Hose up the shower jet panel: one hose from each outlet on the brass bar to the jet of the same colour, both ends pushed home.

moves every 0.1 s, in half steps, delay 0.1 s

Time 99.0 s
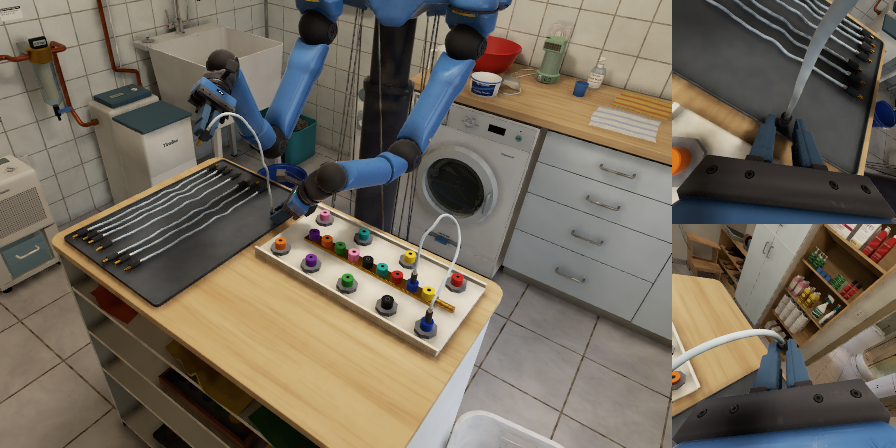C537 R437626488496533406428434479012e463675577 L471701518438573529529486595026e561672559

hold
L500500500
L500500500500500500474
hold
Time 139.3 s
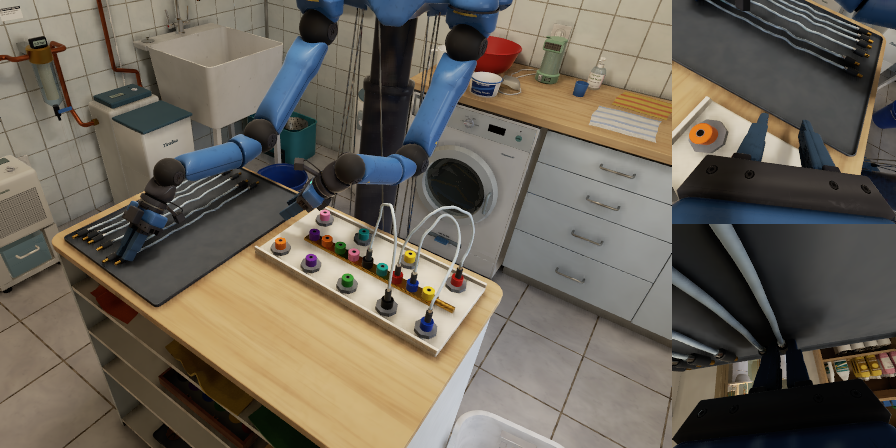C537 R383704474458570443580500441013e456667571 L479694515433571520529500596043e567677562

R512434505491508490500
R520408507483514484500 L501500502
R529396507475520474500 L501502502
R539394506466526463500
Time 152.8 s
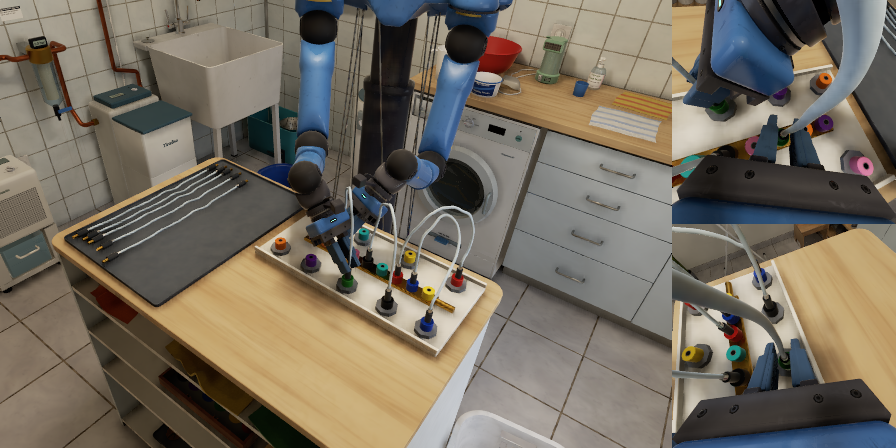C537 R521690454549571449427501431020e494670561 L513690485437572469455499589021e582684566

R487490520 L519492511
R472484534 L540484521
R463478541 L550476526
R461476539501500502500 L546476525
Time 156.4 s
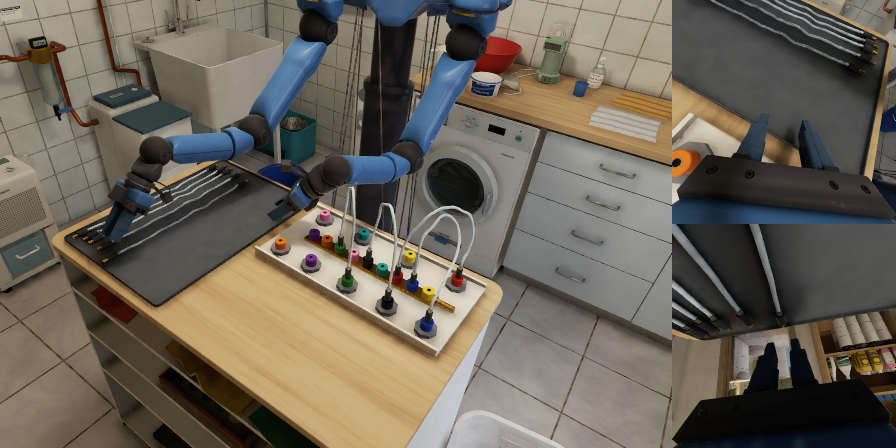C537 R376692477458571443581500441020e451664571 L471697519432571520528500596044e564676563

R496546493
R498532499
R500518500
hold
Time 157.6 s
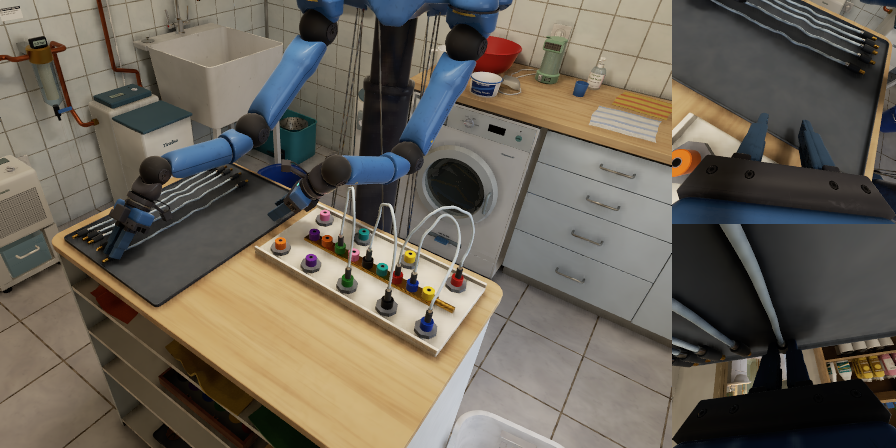C537 R375705475459571443582500442013e451663570 L471697519432571520528500596044e564676563

hold
R502484501498500499500
R503462503495502497500
R510434506491508490500
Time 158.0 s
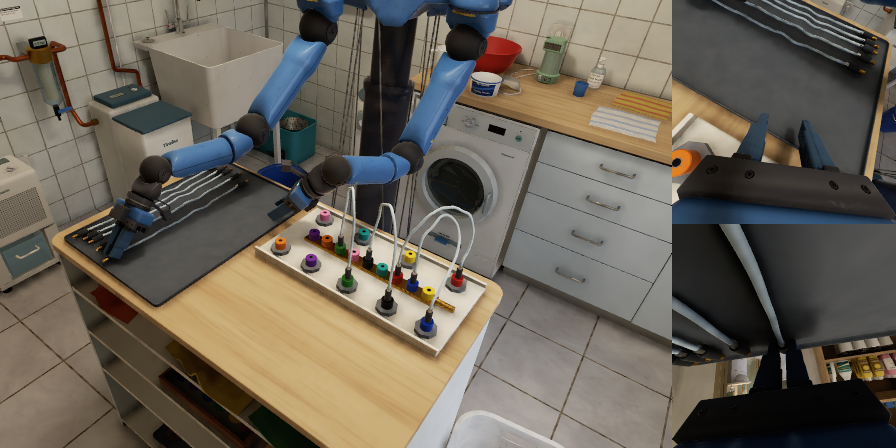C537 R375703475459571442582500442012e451663571 L471697519432571520528500596044e564676563

R518408508483514484500
R529396509475522474500 L500498500
R537394507466528463500
R545396507461532454500
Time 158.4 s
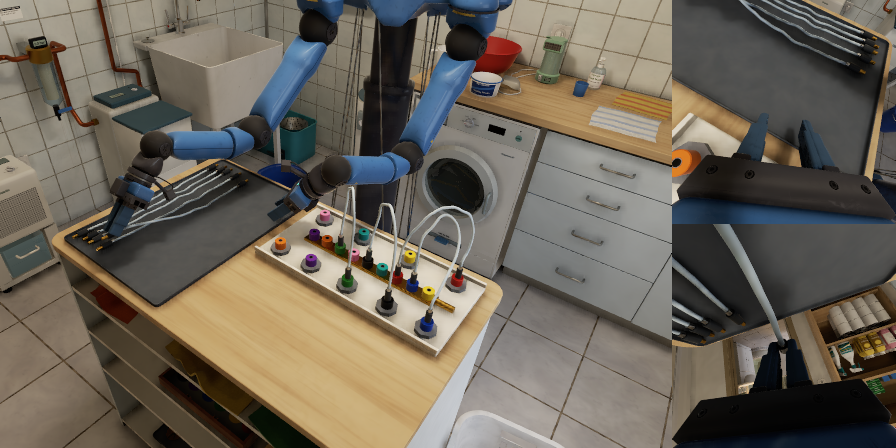C537 R379685477461568438574482435012e452665572 L471697519432571520528500596044e564676563

R552398509458532449500
R558402510456532443500
R561408513457532439500
R566412514459528436500 L499498498
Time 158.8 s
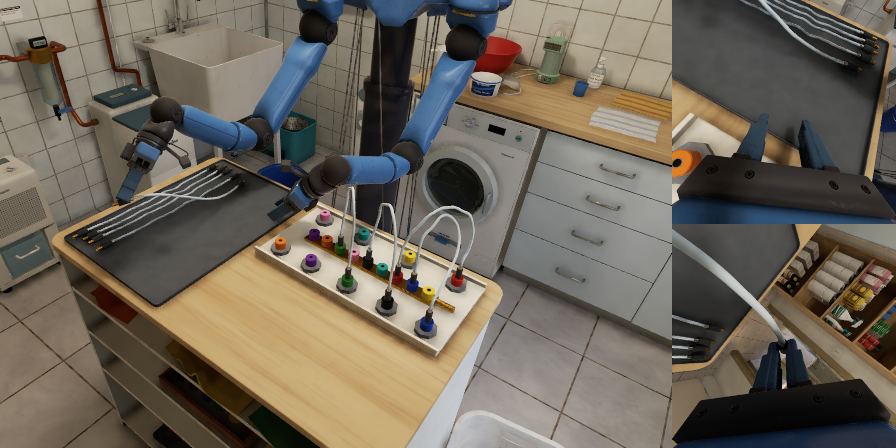C537 R391662479469560426541438433012e454668575 L471697519432571520528500596044e564676563

R568416515460524434500
R569422519461522429500
R572426523465520428500 L500500500
R575430526469518427500
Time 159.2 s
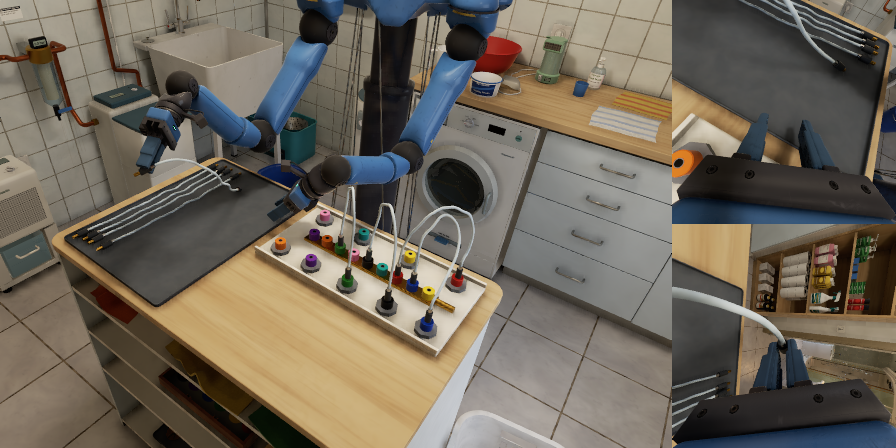C537 R405644483480548415490412453012e455671577 L471697518432571520528500596044e563676563

R573436527473514428500
R564448523478508440500
R551460520483506451500
R535472516491504465500 L499500498
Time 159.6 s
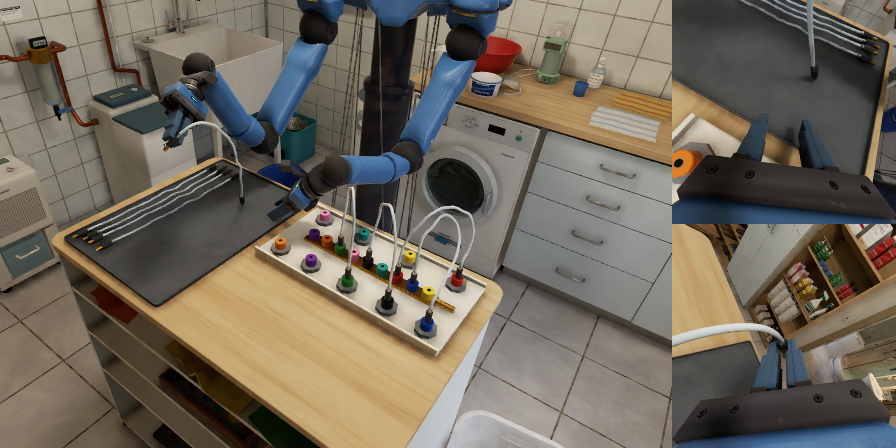C537 R419631488491538408446420472012e457673579 L471697518432571520528500596044e563676563

R521484509494500479500
R511492503497500490500
hold
hold
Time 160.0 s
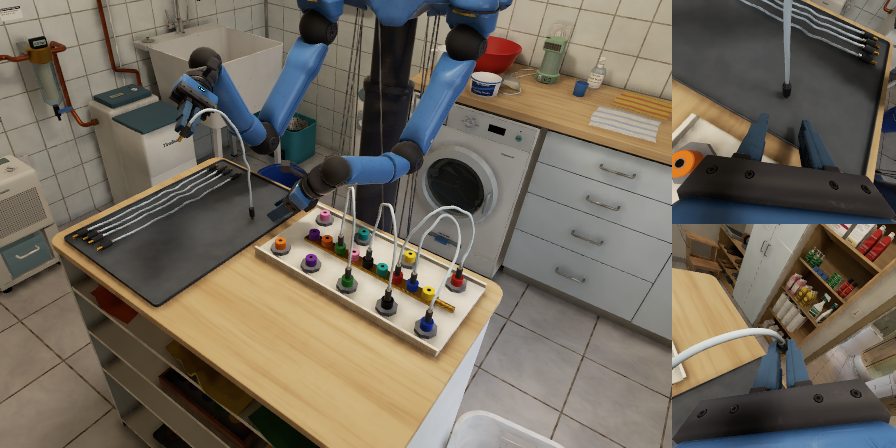C537 R426626491497533406428433479012e457673579 L471697518432571520528500596044e563676563

hold
hold
hold
L471508508512500499500
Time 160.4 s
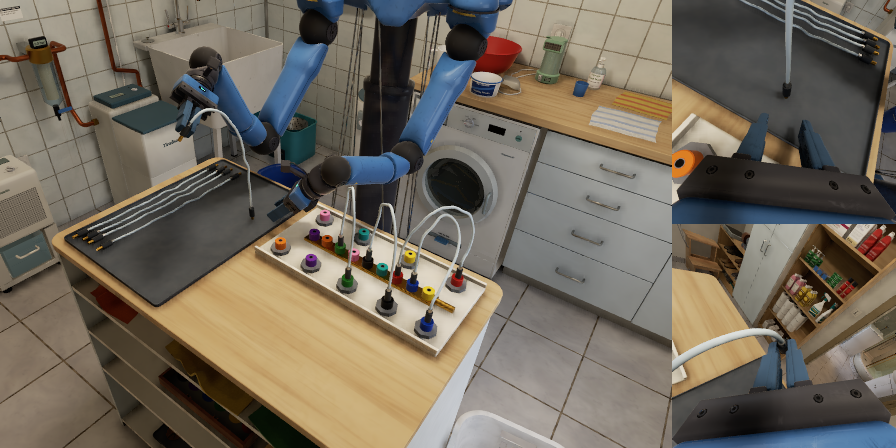C537 R426626491497533406428433479012e457673579 L471697518432571520528500596044e563676563

L442516515522500498490
L436514517516500500500
R498500501499500498500 L444510516506500500482
L464506511
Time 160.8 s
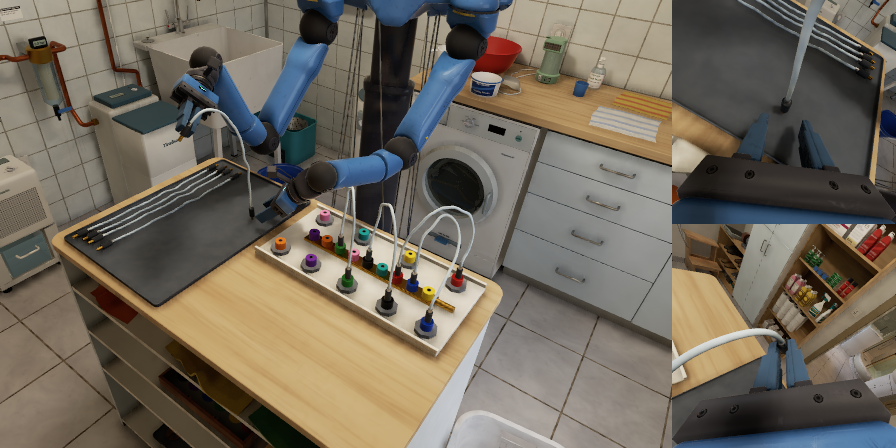C537 R426626490497533406429433479012e457673579 L461700520433568528528489595044e557670560

L481502507
hold
hold
L500500500500500500474
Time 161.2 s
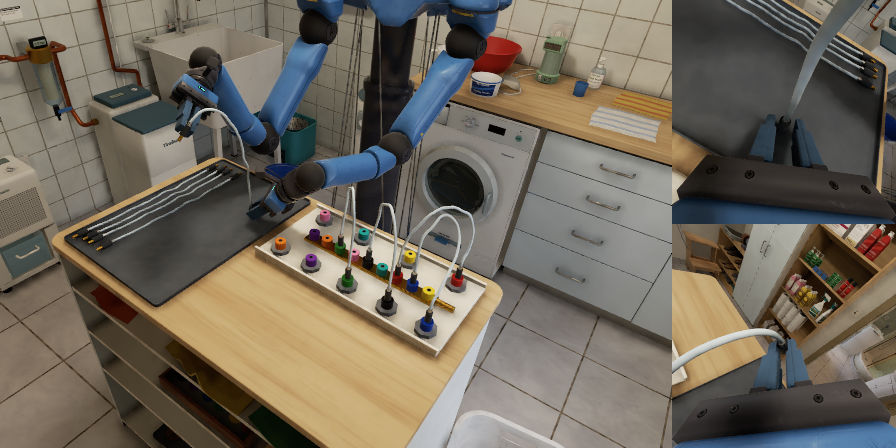C537 R426626491497533406428434479012e457673579 L455701522433568528528489595026e553667560

hold
hold
hold
hold
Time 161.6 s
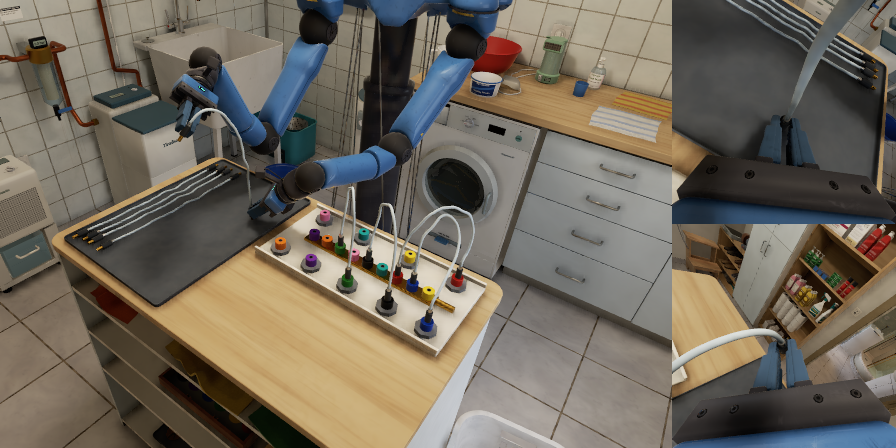C537 R426626491497533406428434479012e457673579 L455701522433568528528489595013e553667560

hold
R512510497503498497500 L500482500
R528524495507496494500 L502464499
R551544491513494488500 L509442494498496501500
R573560487520490482500 L522430490498490499500
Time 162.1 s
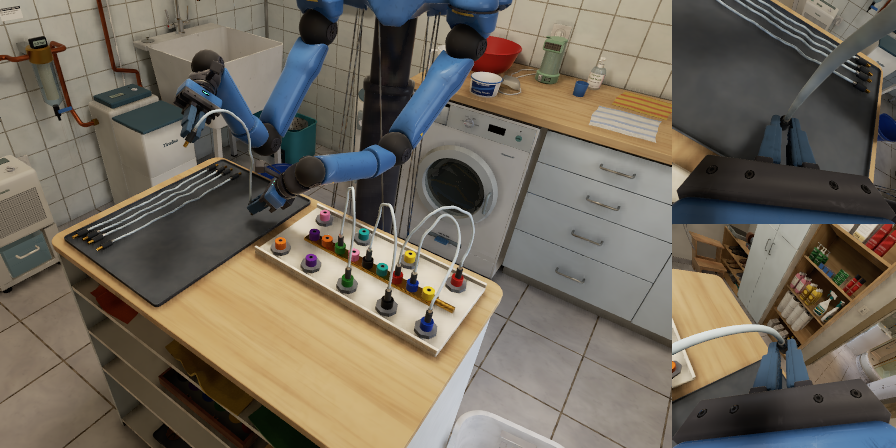C537 R430630490500537407426437475012e458674579 L456696522433568528528489595013e553667559

R585570486524488479500 L549450481498482499500
R588576488526488479500 L572478473496474499500
R588576490526490481500 L588492471496470499500
R588574490526490481500 L594494472496468499500
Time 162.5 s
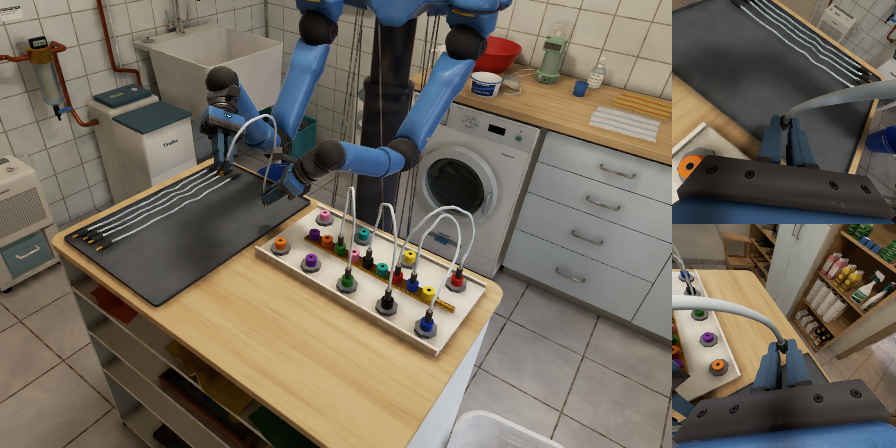C537 R449646487514552416421455459013e466678579 L468686517430570514512492599013e560673562

R592570487526488479500 L590488473497470497500
R595564486525488477500 L582480473497474497500
R596560488526488479500 L583470470495472497500
R593558491526488481500 L589464467495468497500
